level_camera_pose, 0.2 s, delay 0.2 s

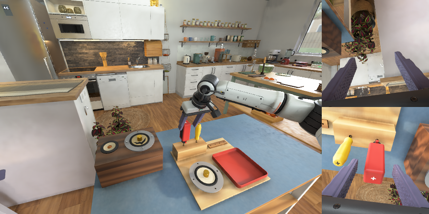R 135 369 524, -12 93 36, -95 0 -32, 72. L -446 292 189, -20 64 74, -97 0 -26, 80. Base. Camera 598, 0 45 89, 100 0 0
R534592381488593536405500468072 L388573297480564574403500474080 B500500500

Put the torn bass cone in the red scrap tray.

R524580376489595528407500464072
